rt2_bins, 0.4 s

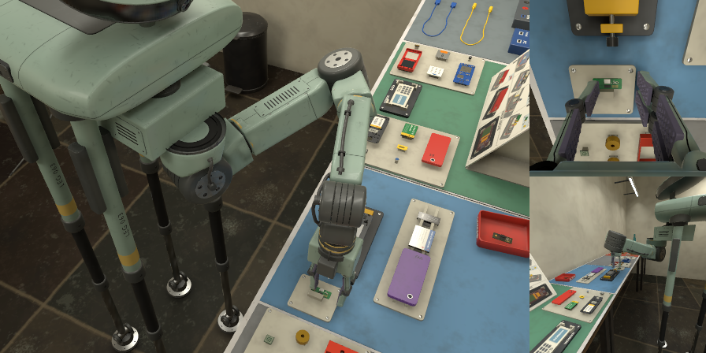R 550 9 36, 0 0 -100, 98 21 0, 48. Base. Camera 787 -481 897, -43 54 -72, 79 62 -1

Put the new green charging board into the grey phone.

0 129 129 119 128 128 128 153 128 128 128
